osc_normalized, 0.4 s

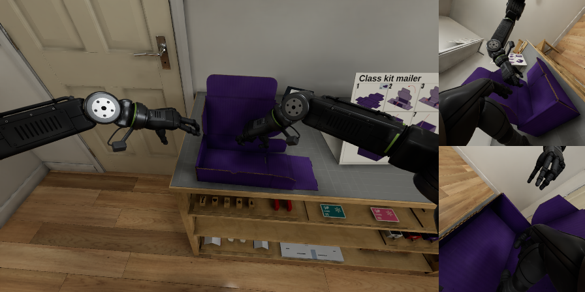R 565 -48 87, 14 -2 -99, 8 100 -1, 26, tips 13 13 91, 13 66 92, 5 36 62, -8 33 56, -18 32 50. L 512 159 159, 33 -25 -91, -20 92 -32, 81, tips 13 11 103, 20 -89 104, 6 -89 105, -9 -34 55, -18 -32 50. Base. Head 6 46. Camera 133 10 530, 69 7 -72, 11 -99 0

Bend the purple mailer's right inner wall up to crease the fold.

[-0.038, -0.622, 0.111, 0.178, 0.068, -0.216, 0.48, 0.000, 0.010, -0.001, -0.001, 0.002, 0.001, 0.000, 0.006, 0.001, 0.000, 0.006, 0.000, 0.000, 0.000, 0.000, 0.077, -0.454, -0.125, 0.286, 0.106, -0.201, -1.00, 0.000, 0.000, 0.000, 0.000, 0.000, 0.000, 0.000, 0.000, 0.000, 0.000, 0.000, 0.000, 0.000, 0.000, 0.000, -0.002, 0.000, 0.000, 0.000, 0.000]
